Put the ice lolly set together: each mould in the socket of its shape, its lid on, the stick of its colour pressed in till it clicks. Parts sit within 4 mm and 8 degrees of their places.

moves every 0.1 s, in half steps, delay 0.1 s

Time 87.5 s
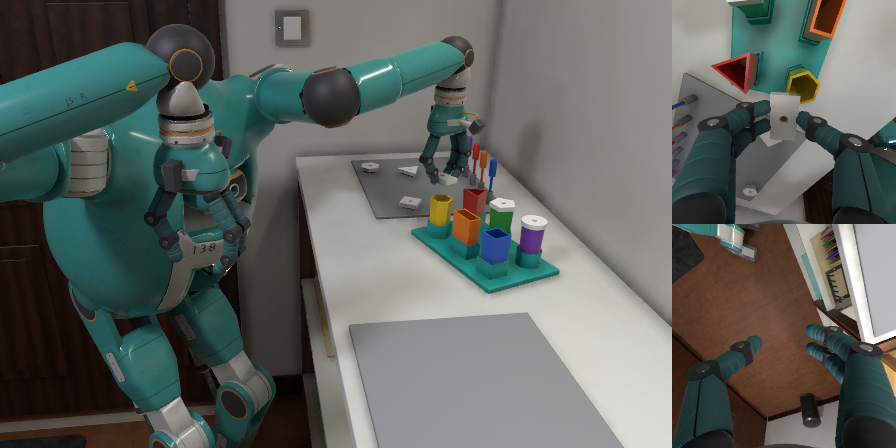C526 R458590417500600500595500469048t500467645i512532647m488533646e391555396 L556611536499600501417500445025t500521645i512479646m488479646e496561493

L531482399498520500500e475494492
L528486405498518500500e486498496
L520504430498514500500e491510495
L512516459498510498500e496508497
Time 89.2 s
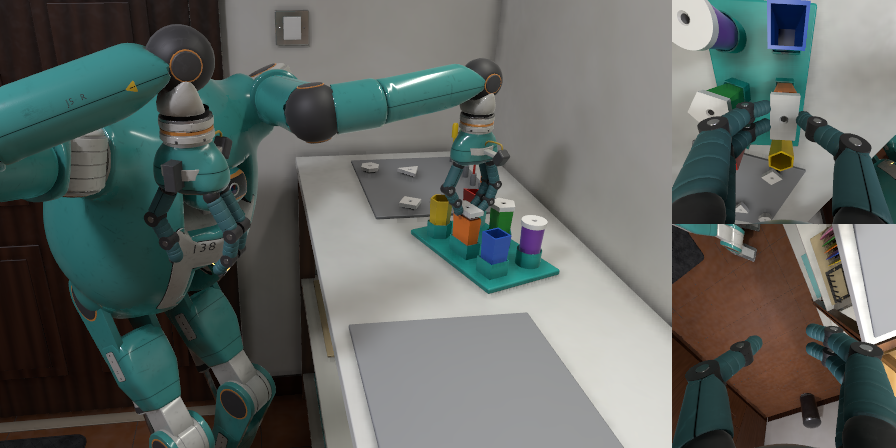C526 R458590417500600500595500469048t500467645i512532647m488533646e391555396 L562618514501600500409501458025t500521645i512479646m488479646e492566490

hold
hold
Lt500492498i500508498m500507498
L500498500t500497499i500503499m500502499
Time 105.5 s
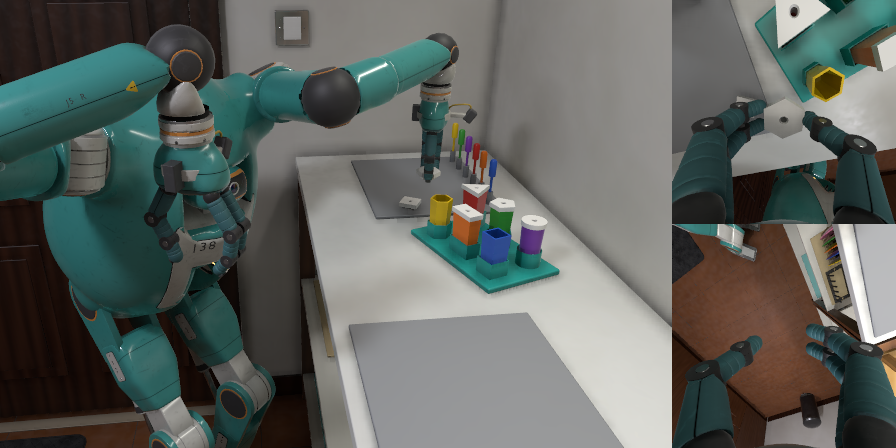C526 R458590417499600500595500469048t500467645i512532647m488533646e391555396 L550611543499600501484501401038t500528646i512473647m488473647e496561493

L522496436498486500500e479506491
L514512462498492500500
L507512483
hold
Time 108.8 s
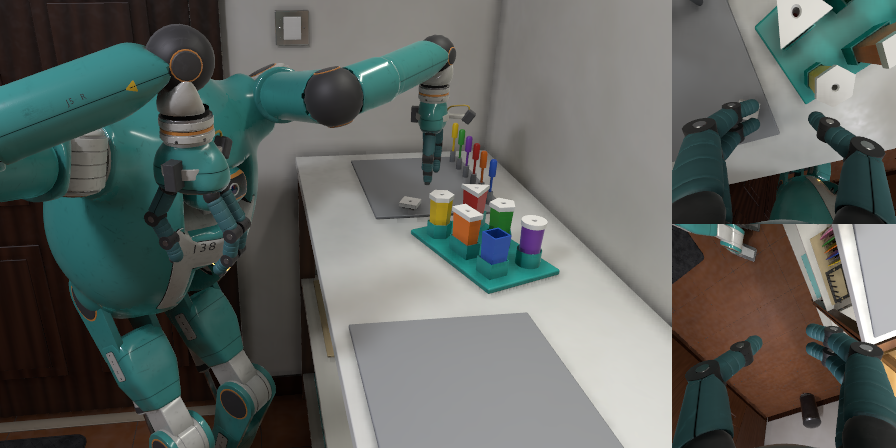C526 R458590417500600500595500469048t500467645i512532647m488533646e391555396 L547614555501600499472500404054t500536646i512465647m488465646e504559496

L478548567502522502500e547504525
L485562548502518500500e539520520
L492558527502512500500
L499542510
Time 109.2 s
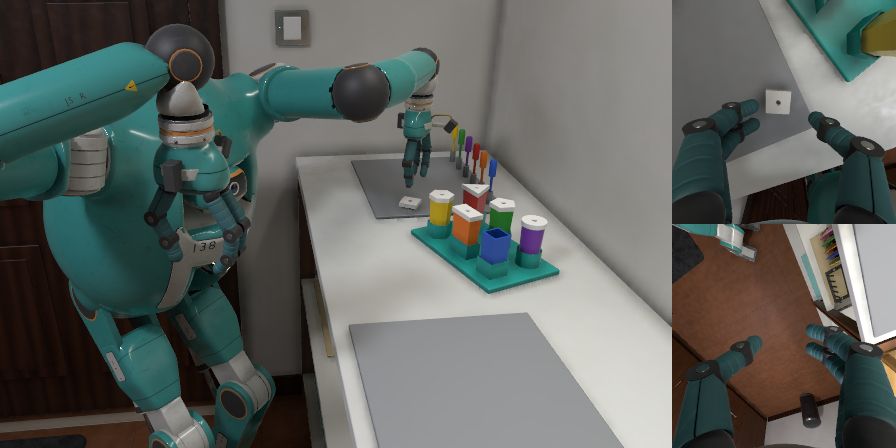C526 R458591417500600500595500469048t500467645i512532647m488533646e391555396 L543625568500600500458500409054t500536646i512465647m488465646e512562501

L500522502
hold
hold
hold
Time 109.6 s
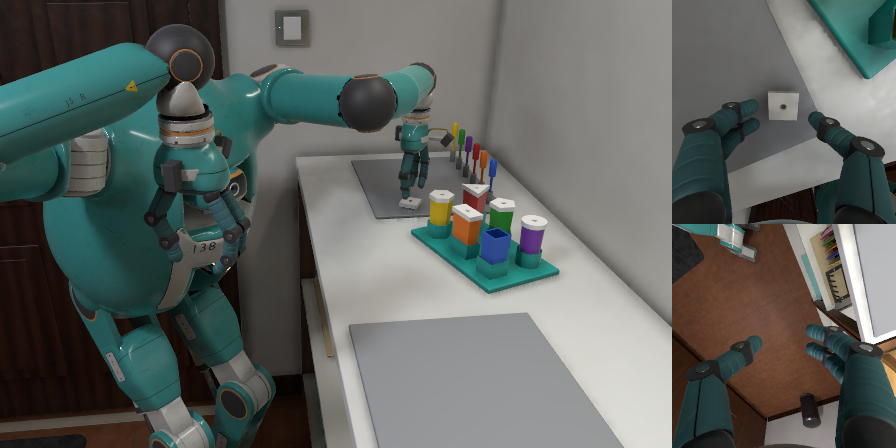C526 R458590417500600500595500469048t500467645i512532647m488533646e391555396 L543630569500600500458500409054t500536646i512465647m488465646e513564501

hold
L500514500500498500500
L500530500500496500500
L500532500500496500500
L500526500
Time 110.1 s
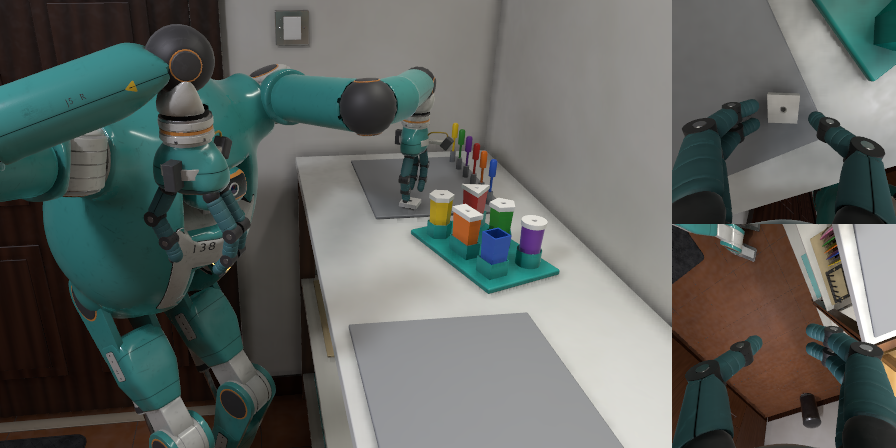C526 R458590417500600500595500469048t500467645i512532647m488533646e391555396 L543634569500600500459500409054t500536646i512465647m488465646e514568501

L500520500
L500516500
L500508500
hold
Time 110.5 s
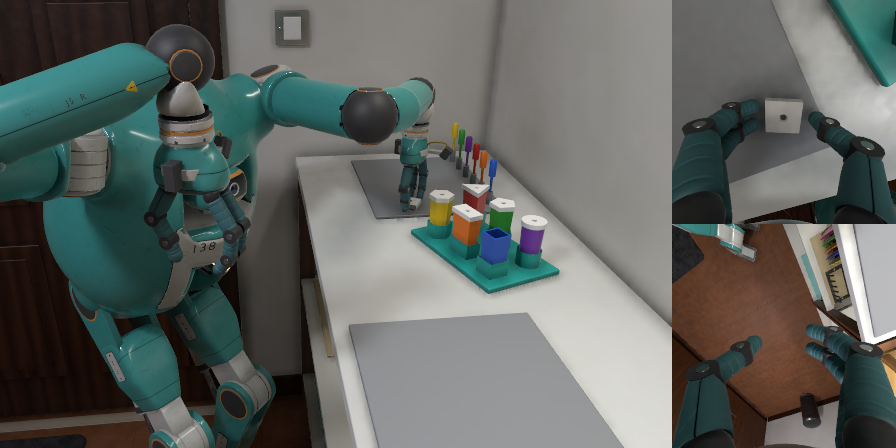C526 R458590417500600500595500469048t500467645i512532647m488533646e391555396 L543638569500600500460500408054t500536646i512465647m488465646e514570501

hold
L500500500t500496500i500505500m500504500
Lt500495500m500505500
Lt500495500i500506500m500505500
Lt500495500i500506500m500505500
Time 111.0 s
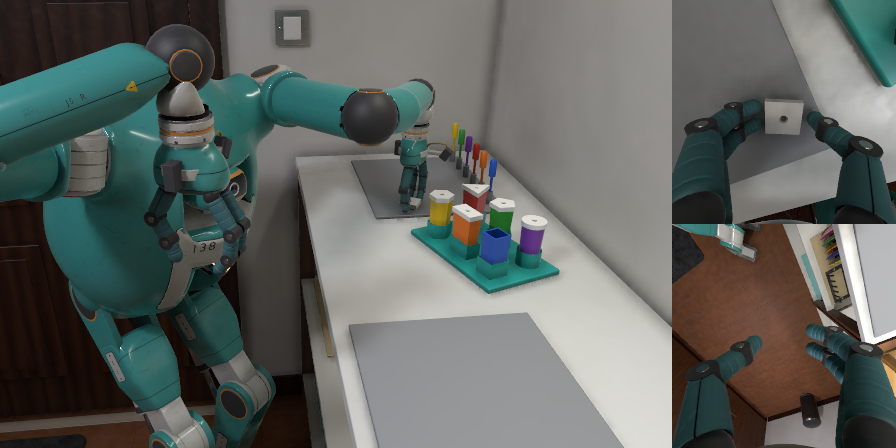C526 R458590417500600500595500469048t500467645i512532647m488533646e391555396 L543638569500600500460500408047t500533646i512469647m488468646e514570501

Lt500495500i500506500m500505500
Lt500495500i500506500m500505500
Lt500495500i500506500m500505500
Lt500499499i500502499m500501500
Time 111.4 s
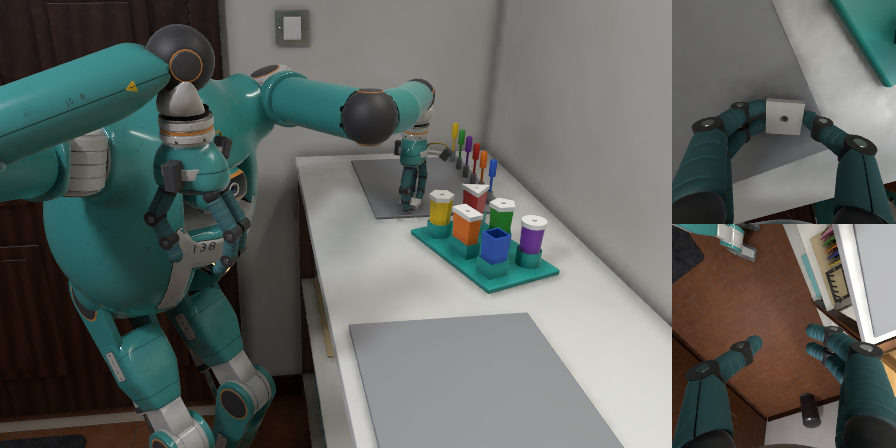C526 R458590417500600500595500469048t500467645i512532647m488533646e391555396 L543638569500600500460500408037t500528646i512474647m488473647e514570501

Lt500494498i500505498m500503499
Lt500490497i500508497m500507498
L500496500t500487496i500510497m500509497
L500474500m500508498
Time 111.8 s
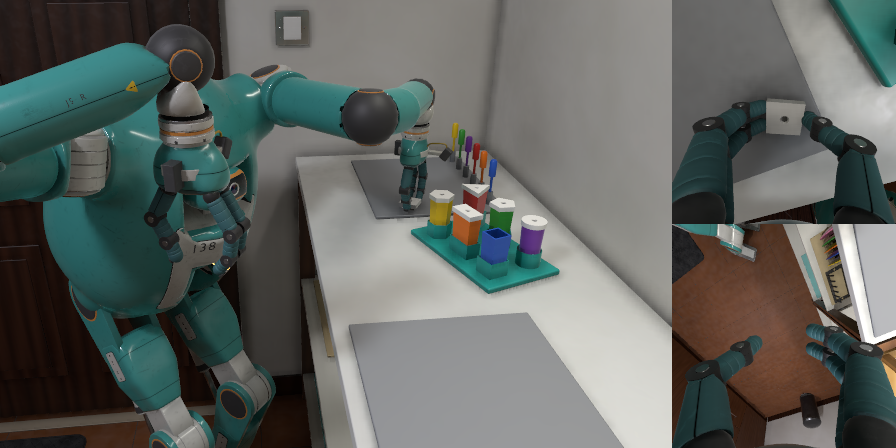C526 R458590417500600500595500469048t500467645i512532647m488533646e391555396 L543637569500600500460500409035t500527645i512475646m488474646e514570501

L500446500
L501420496
L504406488t500488497m500508498e476436498
L511414465500510500500
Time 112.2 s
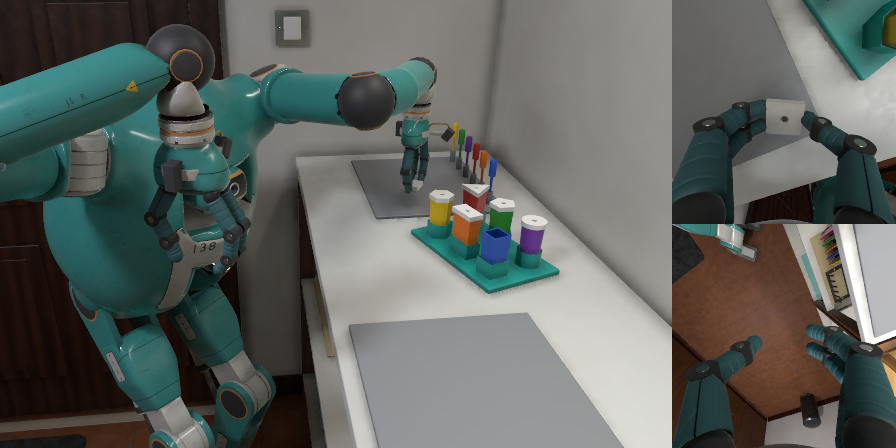C526 R458590417500600500595500469048t500467645i512532647m488533646e391555396 L543621568500600500460500409035t500527645i512475646m488474646e511560500

L523430441500522500500
L530456420500526500500
L536478408500526500500
L538490405500526500500
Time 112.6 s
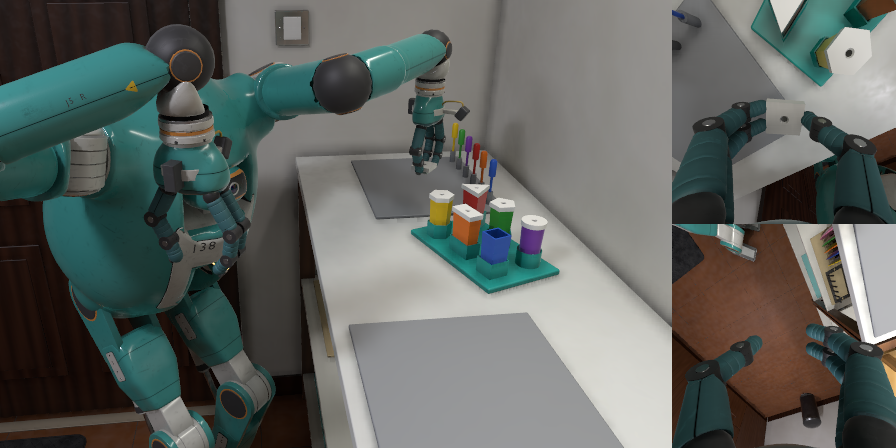C526 R458590417499600500595500469048t500467645i512532647m488533646e391555396 L549611552500600500444501417035t500527645i512475646m488474646e500557495

L539494403500526500500
L537494402498526500500e470502487
L536494404498526500500
L536494404498526500500
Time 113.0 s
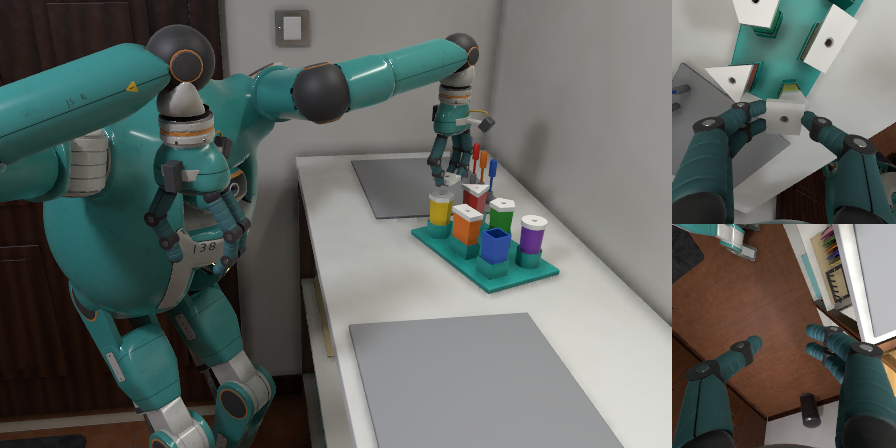C526 R458590417499600500595500469048t500467645i512532647m488533646e391555396 L557610530500600500429500430035t500527645i512475646m488474646e494559492

L538494405498526500500
L539496403500526500500
L539494403500526500500e506498503
L536494406498526498500
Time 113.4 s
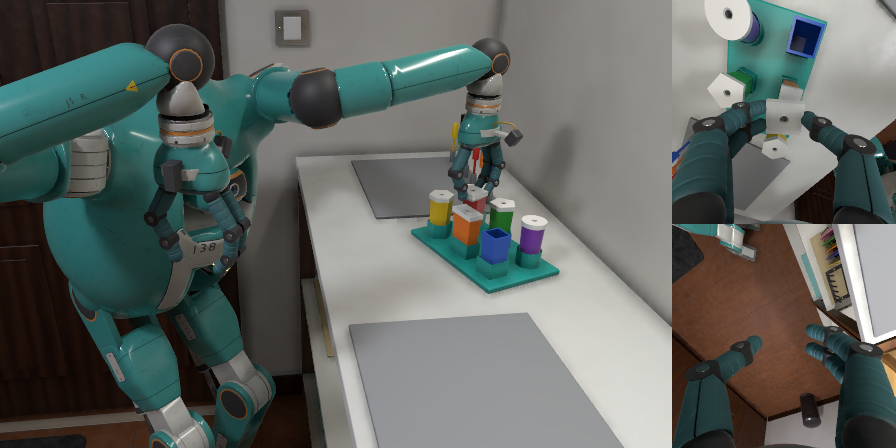C526 R458590417500600500595500469048t500467645i512532647m488533646e391555396 L566609509499600501416500445035t500527645i512475646m488474646e494560492

L535496416498524498500
L525514441498516500500
L515522464498510500500
L506516487
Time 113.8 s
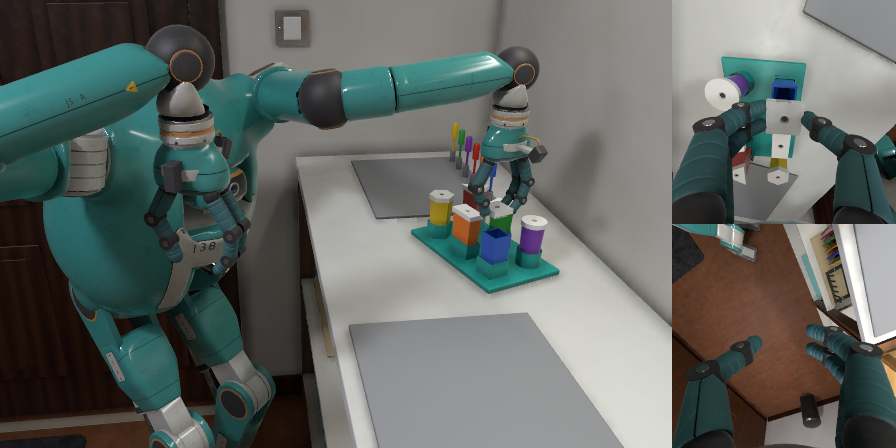C526 R458590417500600500595500469048t500467645i512532647m488533646e391555396 L571611495500600500410500457035t500527645i512475646m488474646e497562493

hold
L500500500
L500500500
hold
hold
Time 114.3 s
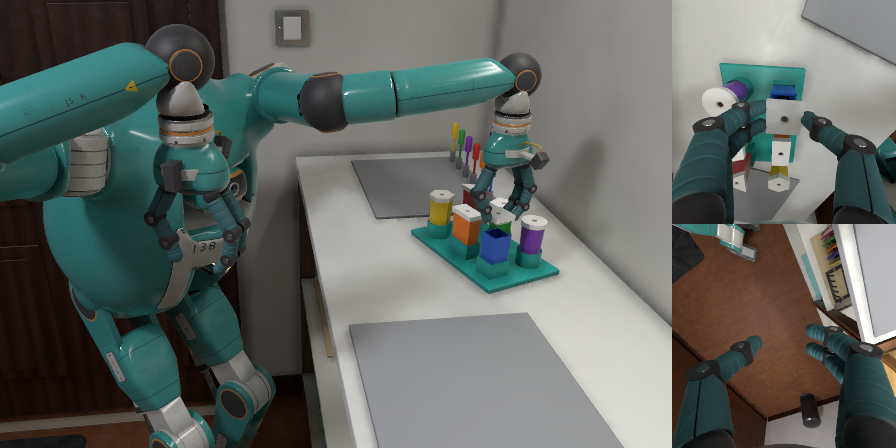C526 R458590417500600500595500469048t500467645i512532647m488533646e391555396 L571611494500600500410500457035t500527645i512475646m488474646e497562493

L502510500
L502522500502498500500
L502530500502496500500
L502530500
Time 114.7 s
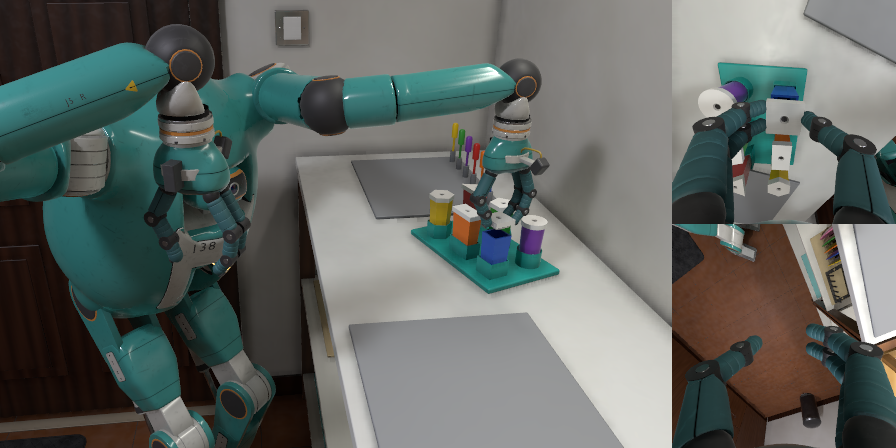C526 R458590417500600500595500469048t500467645i512532647m488533646e391555396 L571615495500600501410500456035t500527645i512475646m488474646e497564493

L500526500
L500518500
L500510500
hold
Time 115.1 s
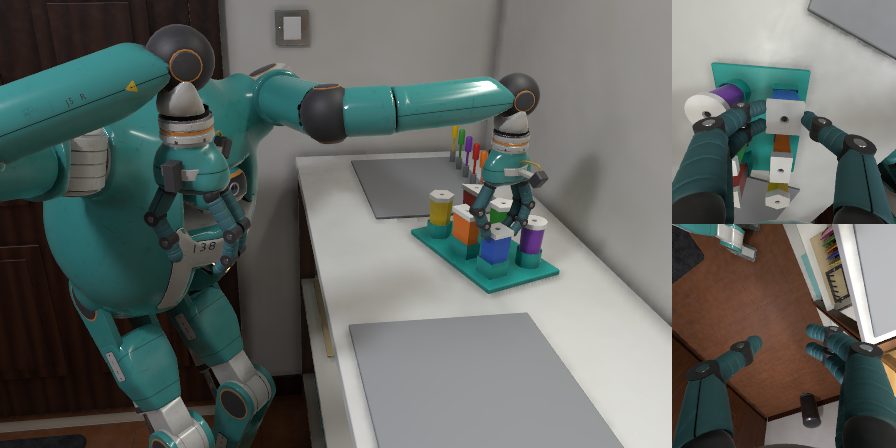C526 R458590417500600500595500469048t500467645i512532647m488533646e391555396 L572619495500600501410500456035t500527645i512475646m488474646e497567492

hold
Lt500494499i500505499m500504499
L500500500t500501500i500501500m500501500
L500498500t500501500i500499500m500499500
L500498500t500502500i500497500m500497500
L500498500t500503500i500496500m500496500
L500492500e498486502
L499464504i500497500
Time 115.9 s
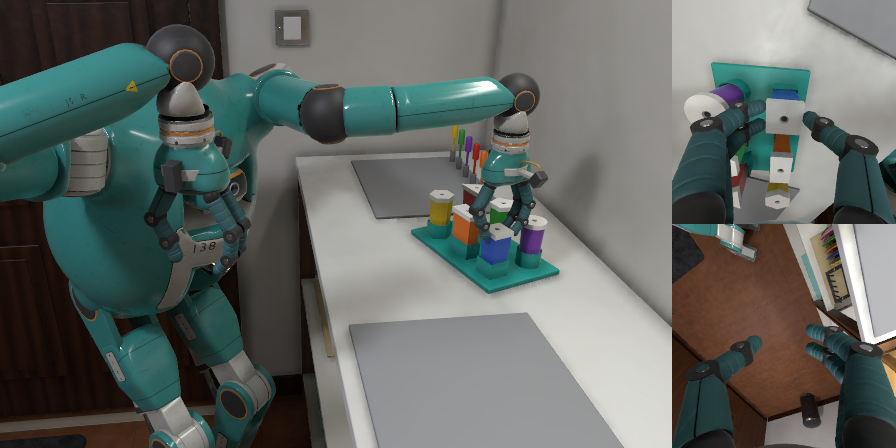C526 R458590417500600500595500469048t500467645i512532647m488533646e391555396 L571619495500600501410500456042t500530645i512471647m488471646e497565492

L502440512m500499500
L509450546500498500500t500501500
L516476581m500499500
L520492598500498502500
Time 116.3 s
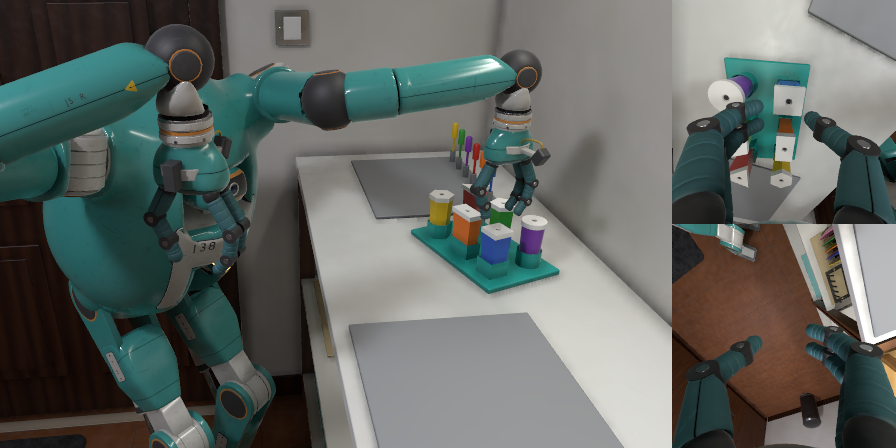C526 R458590417500600500595500469048t500467645i512532647m488533646e391555396 L573609502500600501411500455045t500532645i512469647m488470646e500560494

L521496602500496500500e537484522
L519496602e539484524
L518496600502498500500e544484529
L520496600502498500500
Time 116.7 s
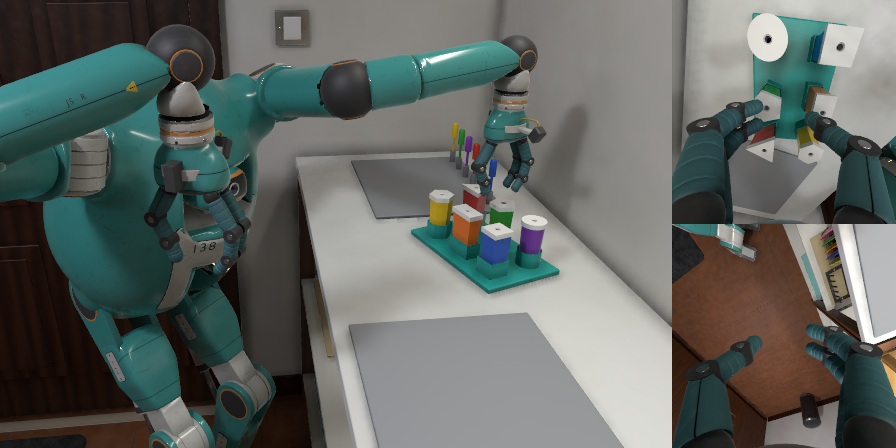C526 R458590417500600500595500469048t500467645i512532647m488533646e391555396 L577608524500600500412500453046t500532645i512469647m488469646e509557500

L521494602500498500500
L519496602
L520494600500498500500
L520494600500496500500e549488550
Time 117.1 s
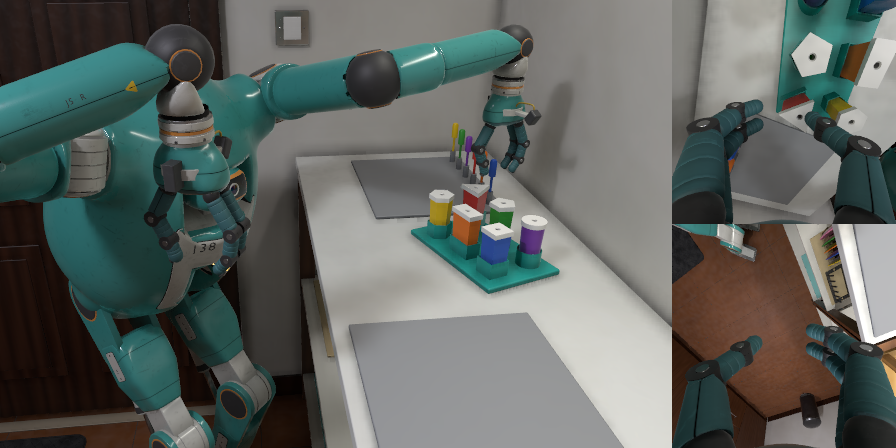C526 R458590417500600500595500469048t500467645i512532647m488533646e391555396 L582607546500600500412500452046t500532645i512469647m488469646e520555509

L520494600e548482556
L520494598
L517498587502498500500
L513510563
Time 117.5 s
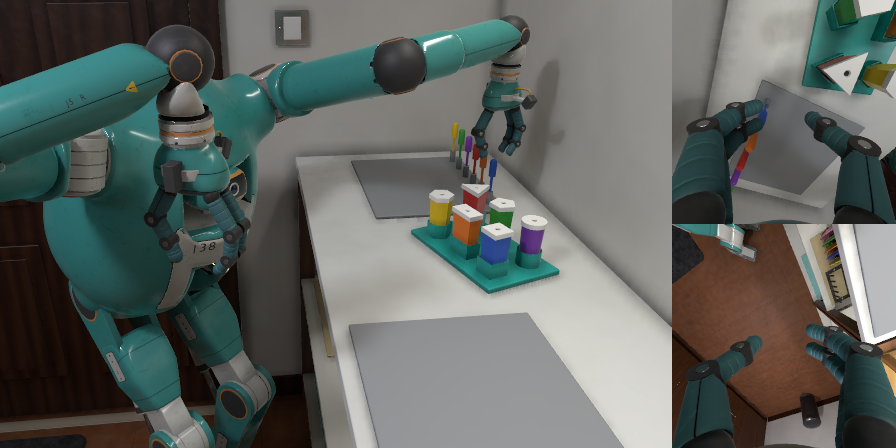C526 R458590417500600500595500469048t500467645i512532647m488533646e391555396 L586605567499600500413499451046t500532645i512469647m488469646e530552521

L507522535
L504516515
L501506504
hold
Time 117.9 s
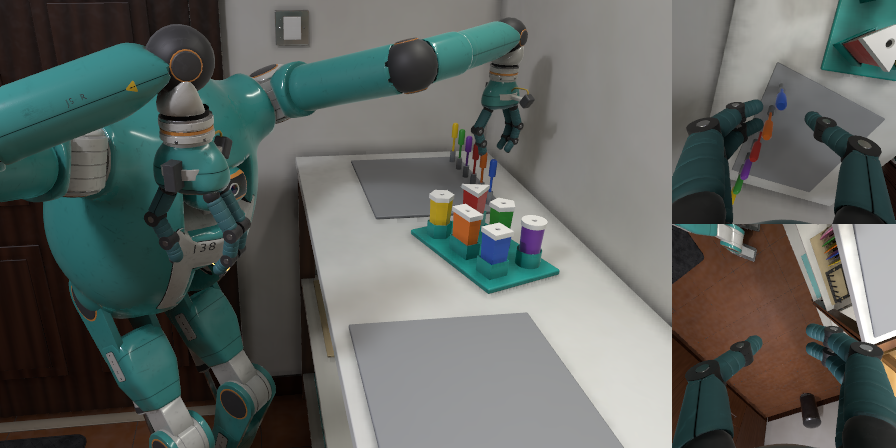C526 R458590417500600500595500469048t500467645i512532647m488533646e391555396 L588608574499600500413500450046t500532645i512469647m488469646e533554524

hold
hold
L500518498
L503538496498500498500
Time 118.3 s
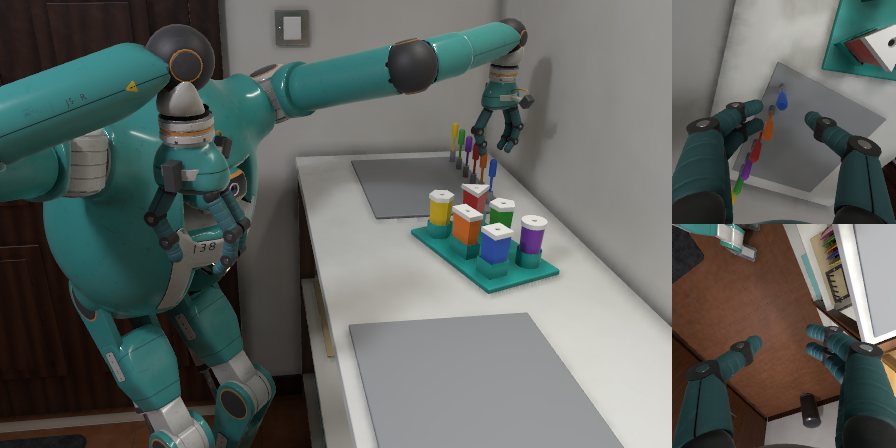C526 R458590417500600500595500469048t500467645i512532647m488533646e391555396 L588610574500600501413500450046t500532645i512469647m488469646e533555524

L503542496e503514496
L501536496
L500528498
L500522500
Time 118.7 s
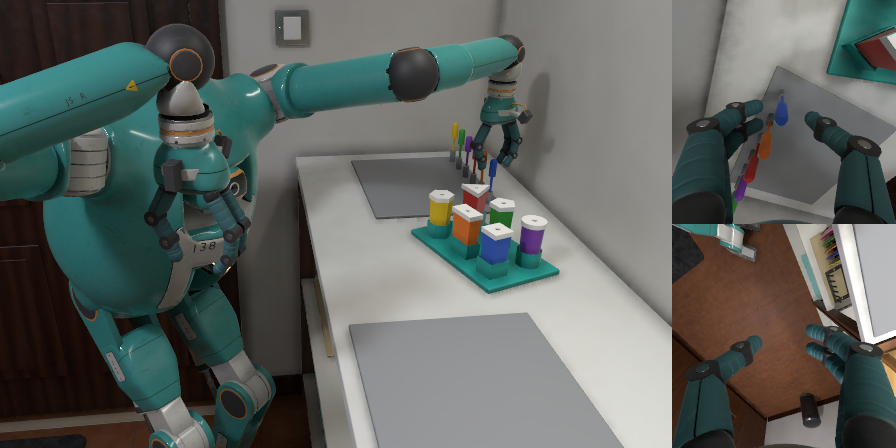C526 R458590417500600500595500469048t500467645i512532647m488533646e391555396 L588618574500600500413500450046t500532645i512469647m488469646e533559523

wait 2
L500500500
hold
Lt500496500i500504500m500504500
Lt500495500i500505500
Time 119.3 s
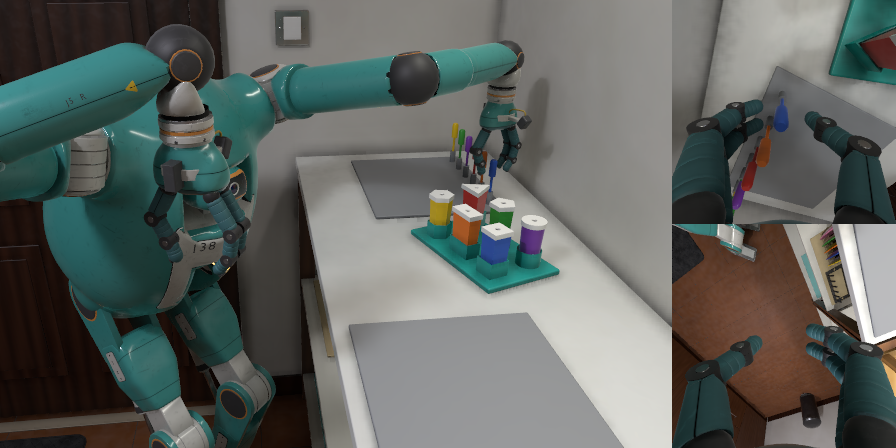C526 R458590417500600500595500469048t500467645i512532647m488533646e391555396 L588619574501600500413500450046t500532645i512469647m488469646e534559523

Lt500495500i500505500m500504500
Lt500495500i500505500m500504500
Lt500495500i500505500m500504500
Lt500495500i500505500m500504500
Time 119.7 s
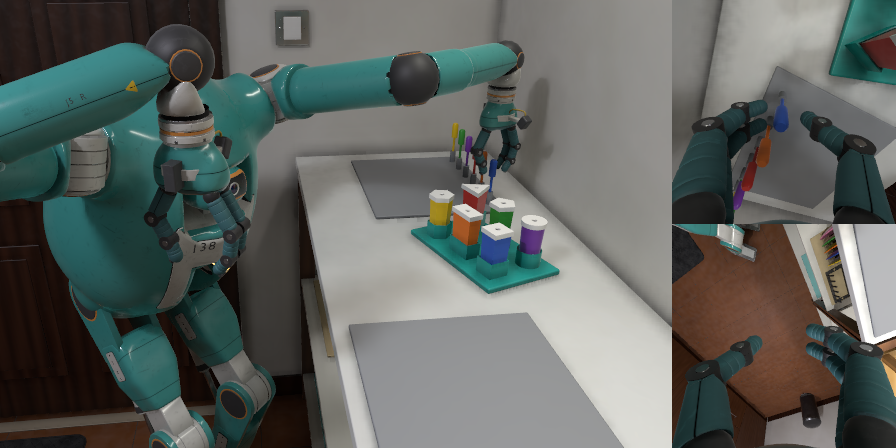C526 R458590417500600500595500469048t500467645i512532647m488533646e391555396 L588619574500600500413500450033t500526645i512475647m488474646e534559523

Lt500495500i500505500m500504500
Lt500495500i500505500m500504500
Lt500495500i500505500m500504500
Lt500495500i500505500m500504500
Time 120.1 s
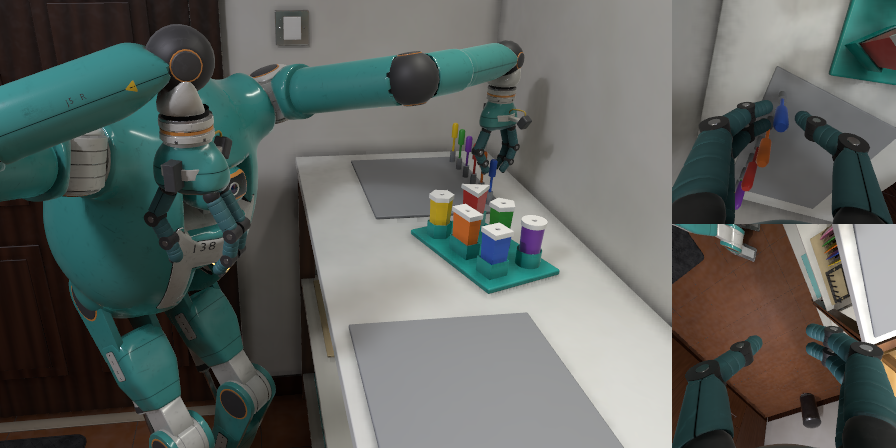C526 R458590417500600500595500469048t500467645i512532647m488533646e391555396 L588619574500600500413500450022t500519645i512481647m488479646e534559523

Lt500495500i500505500m500504500
Lt500495500i500505500m500504500
Lt500495500i500505500m500504500
Lt500495500i500505500m500504500
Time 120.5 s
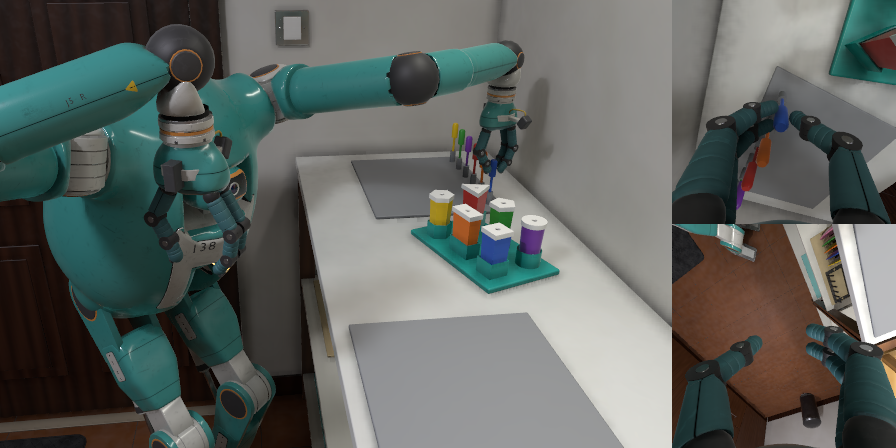C526 R458590417500600500595500469048t500467645i512532647m488533646e391555396 L588619574500600500413500450011t500513645i512487647m488484646e534559523

Lt500495500i500506500m500504500
Lt500499499i500501499m500501500
Lt500495498i500504498m500504499
Lt500491495i500507496m500507497
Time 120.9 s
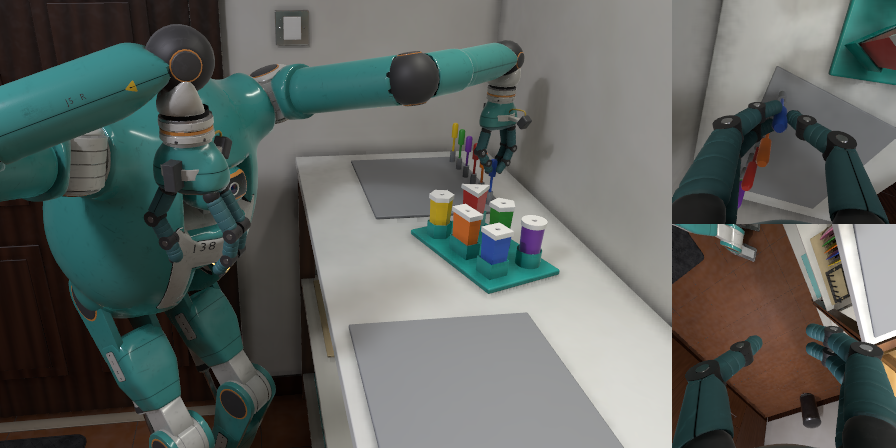C526 R458590417500600500595500469048t500467645i512532647m488533646e391555396 L588619574501600500413500450007t500512646i512490647m488485647e534559523

L500496500t500488494i500509496m500509496
L500472500t500489495i500507497
L498444500m500510497
L497418493
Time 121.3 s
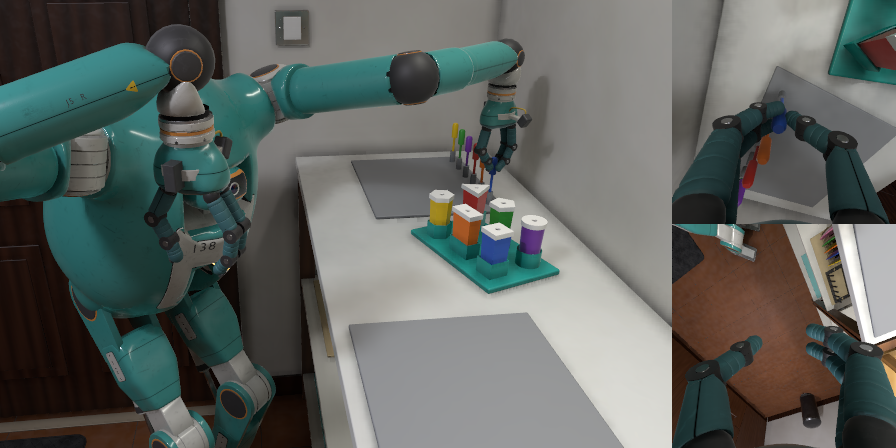C526 R458590417500600500595500469048t500467645i512532647m488533646e391555396 L588615574501600500413500450003t500509645i512493645m488485646e533556523

Re502500500 L496408483m500510496e483450504
L492414458e473452490
L486432433
L481458412
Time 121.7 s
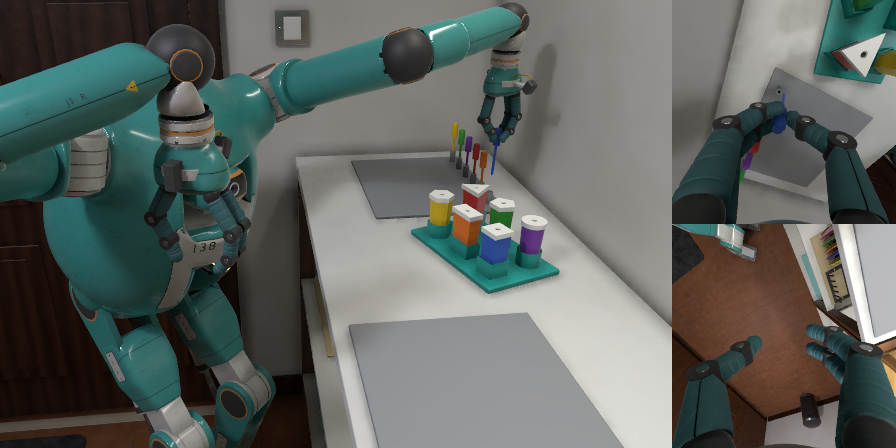C526 R458590417499600500595500469048t500467645i512532647m488533646e391555396 L587597567501600500413500450003t500509645i512493645m488485646e527548520

L478478402
L479488398e451502448
L479490398e452502454
L477492396e452506456
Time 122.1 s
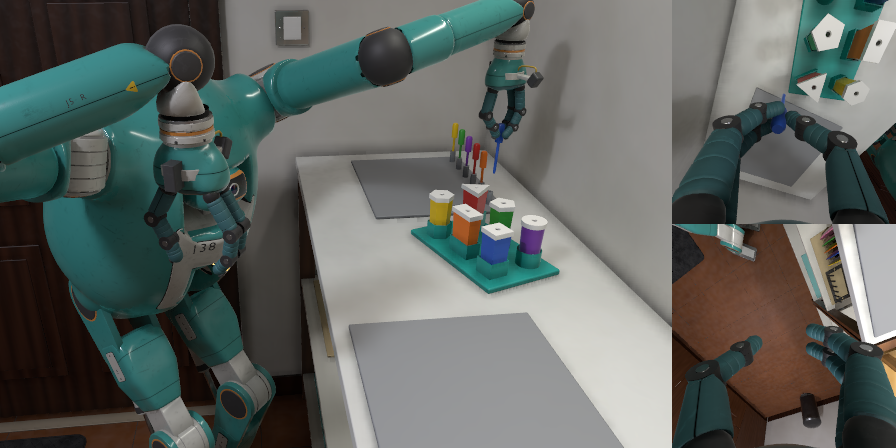C526 R458590417500600500595500469048t500467645i512532647m488533646e391555396 L582592546501600500413501450003t500509645i512493645m488485646e516548509

L477494396500500502500e453510461
L479488398e460502470
L478492400e461502474
L478492400e461490480
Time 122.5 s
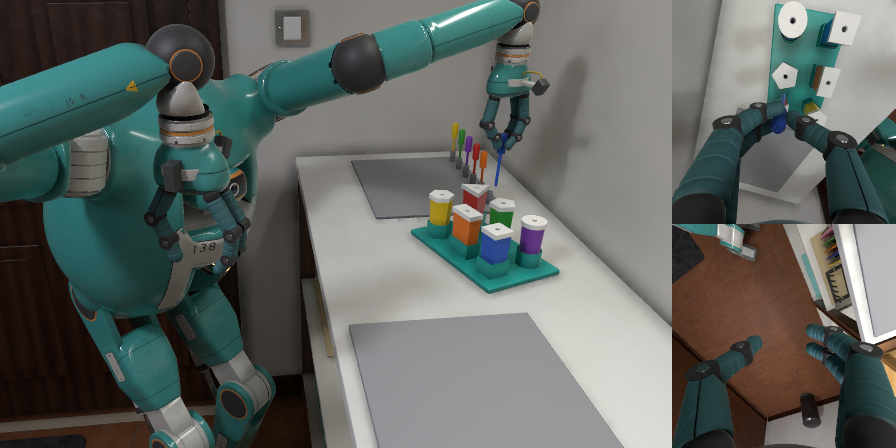C526 R458590417500600500595500469048t500467645i512532647m488533646e391555396 L577590523500600500413500450003t500509645i512493645m488485646e507549501

L479492398e462492482
L480488402e470498485
L481496410i500504499m500511496e475502488
L486510433
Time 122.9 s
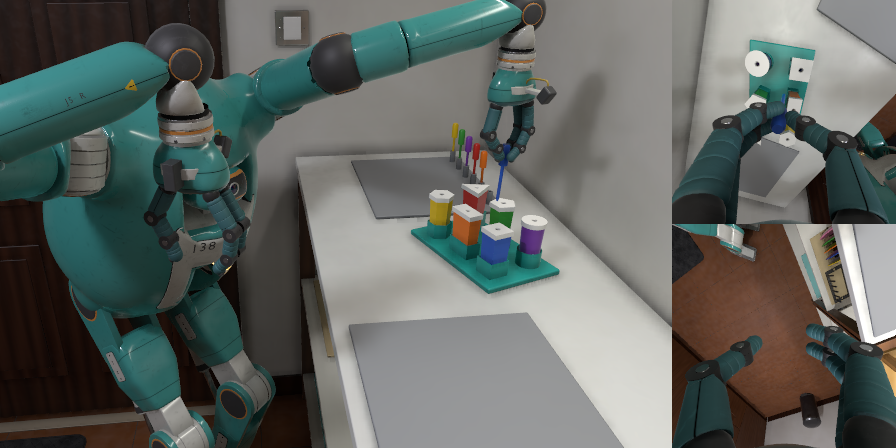C526 R458590417500600500595500469048t500467645i512532647m488533646e391555396 L572588501500600500413500450003t500509645i512493645m488485646e499549498

L491518462
L498516486
hold
hold
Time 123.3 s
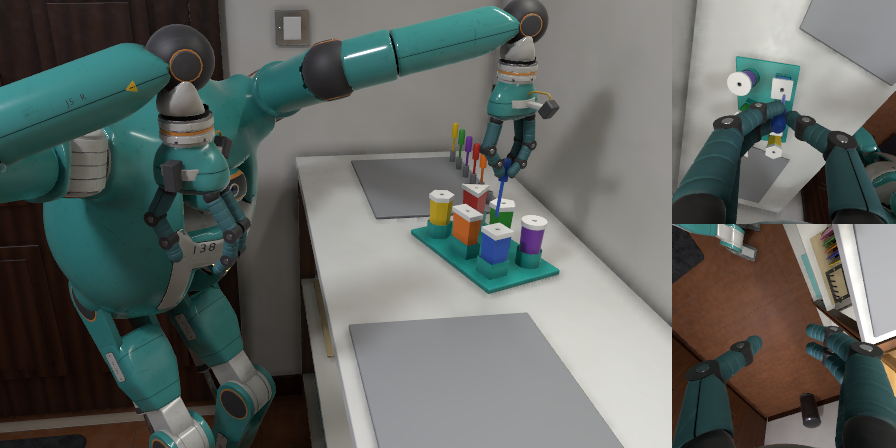C526 R458590417500600500595500469048t500467645i512532647m488533646e391555396 L571591494500600500413500450003t500509645i512492646m488485646e498551497

L500500500
hold
hold
L500508498503500496500
L498516498505500495500
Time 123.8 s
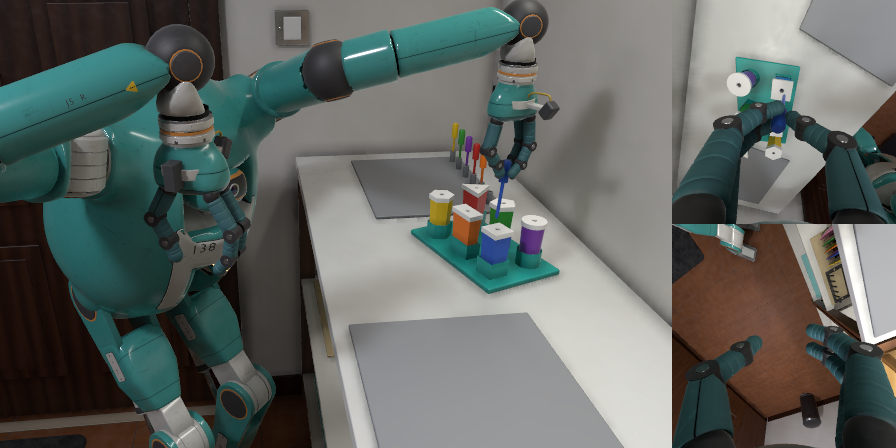C526 R458590417500600500595500469048t500467645i512532647m488533646e391555396 L571592494501600501413501450003t500509645i512492646m488485646e498551496

L499520496505500493500
L500520498
L500520498503500496500
L500522500
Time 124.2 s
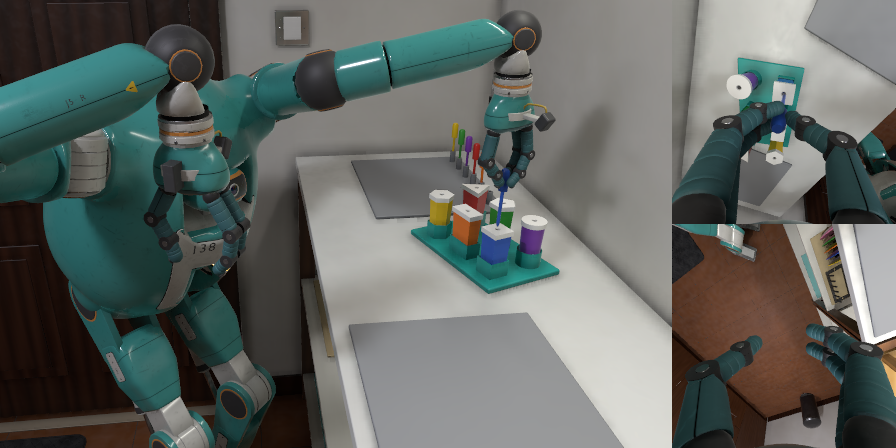C526 R458590417500600500595500469048t500467645i512532647m488533646e391555396 L571596493505600503414506450003t500509645i512492646m488485646e495555494

L500530500
L500540500
L500546500m500512495
L500550500e495520493
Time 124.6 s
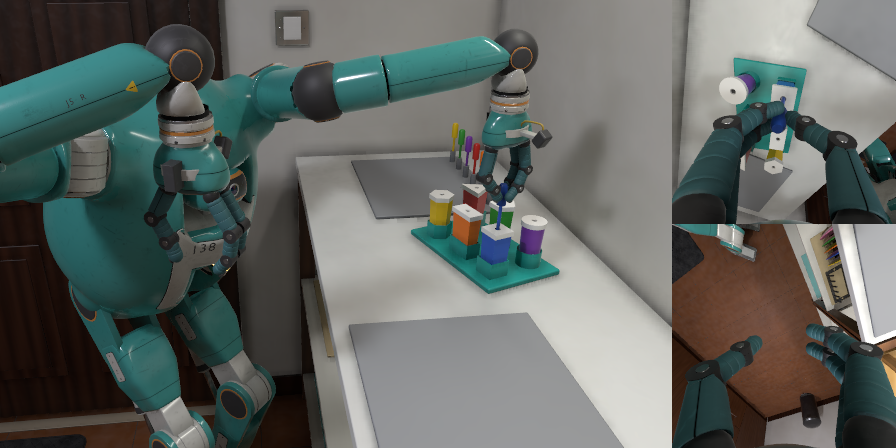C526 R458590417500600500595500469048t500467645i512532647m488533646e391555396 L570605494505600504414506450003t500509645i512492646m488485646e494559492

L500546498
L500538500
L500528500
L500520500
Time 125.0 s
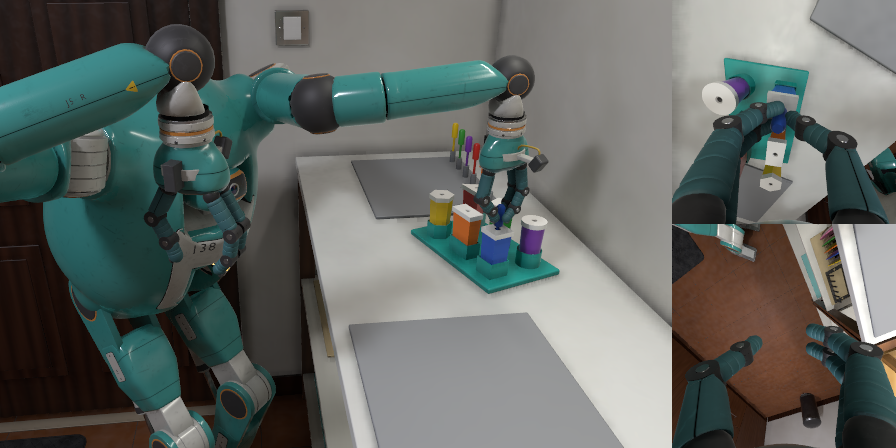C526 R458590417500600500595500469048t500467645i512532647m488533646e391555396 L570613493505600504414506450003t500509645i512492646m488485646e494563491

hold
L500504500
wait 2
Lt500495498i500502499m500506498
L500502500t500499500i500500501m500501500
Lt500502500i500498500m500499500
L500500500t500503500i500497500m500498500
Lt500504500i500496500m500497500
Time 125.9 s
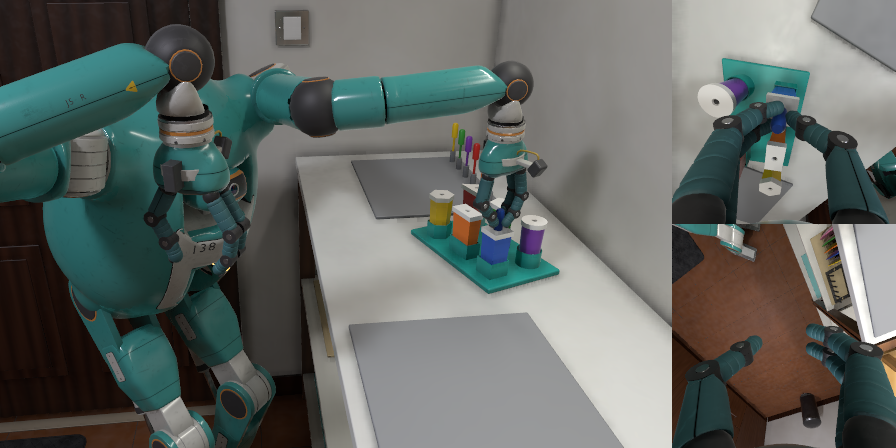C526 R458590417500600500595500469048t500467645i512532647m488533646e391555396 L570614493505600504414506450006t500511645i512492646m488484646e493564491

L500498500t500509500i500488500m500492500
L500496500t500510501i500485501m500489500
L500490500t500508500i500489500m500493500
L500460500i500495500m500499500
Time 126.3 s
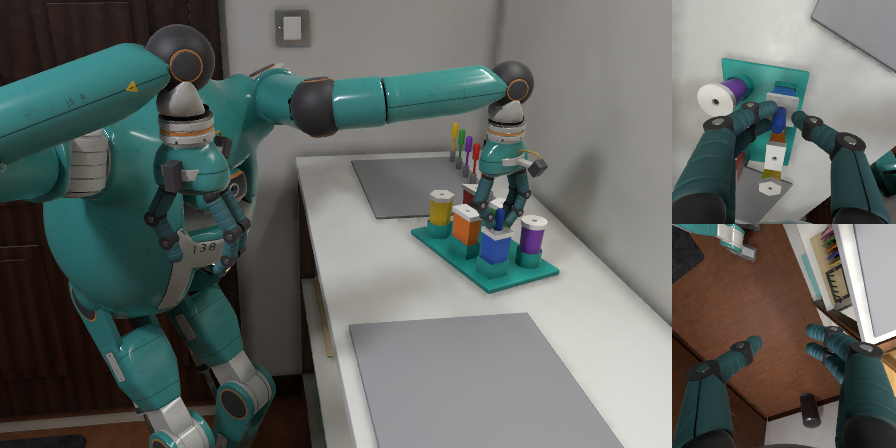C526 R458590417500600500595500469048t500467645i512532647m488533646e391555396 L570613493505600504414506450026t500520645i512479646m488475647e494563491

L501432506t500502500i500499500m500503500
L505438535e510458514
L512462570500500502500m500502500
L516486593
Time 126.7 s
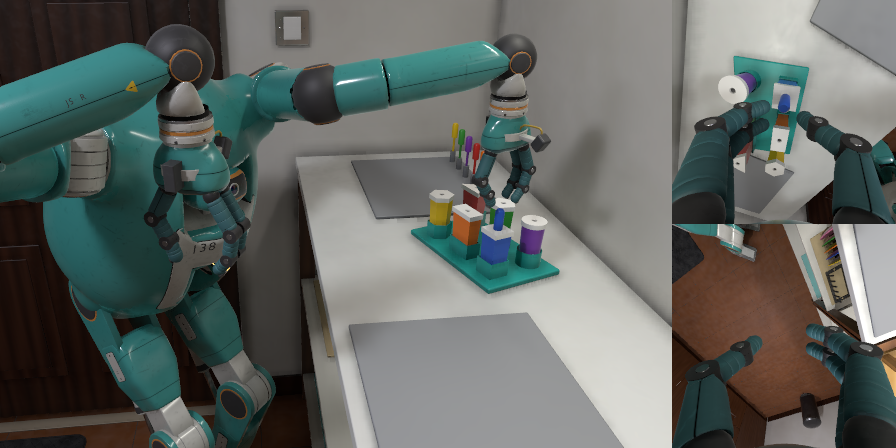C526 R458590417500600500595500469048t500467645i512532647m488533646e390554396 L571601499505600503414506450029t500523645i512477646m488476646e496556494

L517506604497500504500
L516508608e539488520
L516510608500500502500e541488522
L516508610e546486531
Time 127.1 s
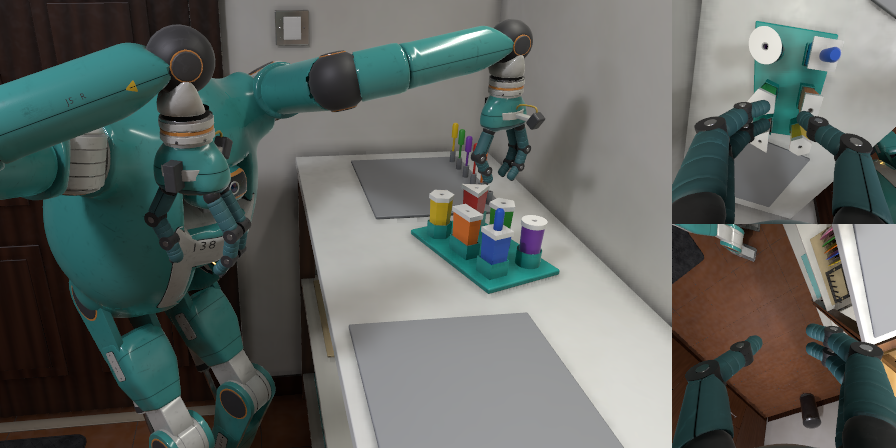C526 R458591417499600500595500469048t500467645i512532647m488533646e391555396 L575602521503600502413504450029t500523645i512477646m488477646e504554498

L518504610500500502500
L516506608
L518506608
L518508608500500502500e553486550
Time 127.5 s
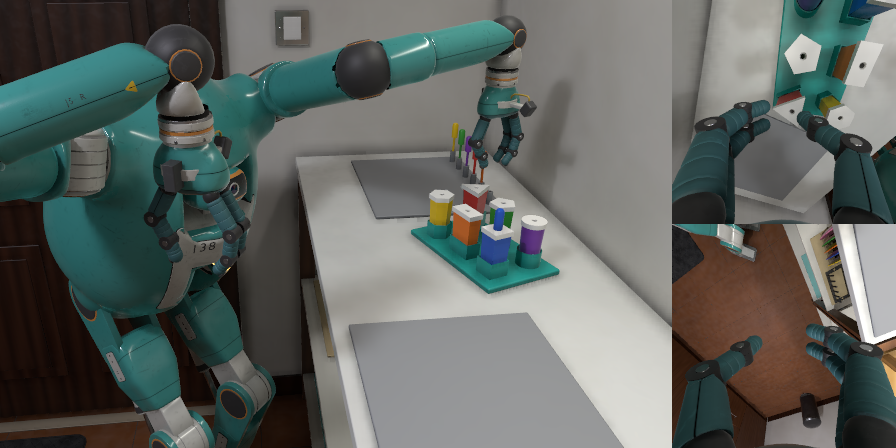C526 R458590417500600500595500469048t500467645i512532647m488533646e391555396 L579603545502600501413502450029t500523645i512477646m488477646e516551507

L516506608
L516506608500500502500
L518506608
L517506604
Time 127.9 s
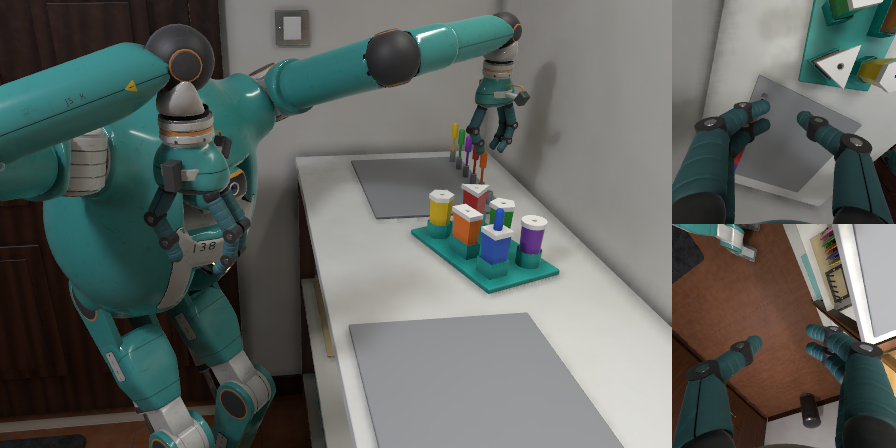C526 R458590417500600500595500469048t500467645i512532647m488533646e390555396 L583605569500600500413500450029t500523645i512477646m488477646e529549521

L516508597500500500500e542494569
L510516568
L506524539500500500500
L504518515
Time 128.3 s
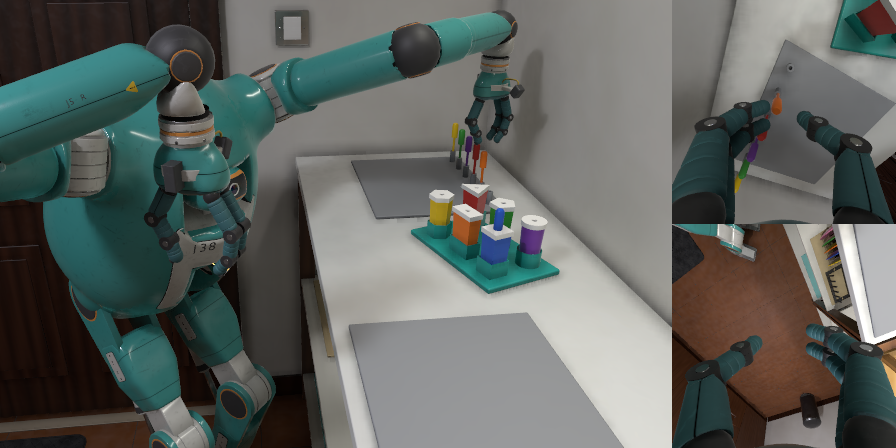C526 R458590417500600500595500469048t500467645i512532647m488533646e391555396 L586607587500600500413500450029t500523645i512477646m488477646e536550532

L501506504500500500500
hold
hold
hold
L500518498
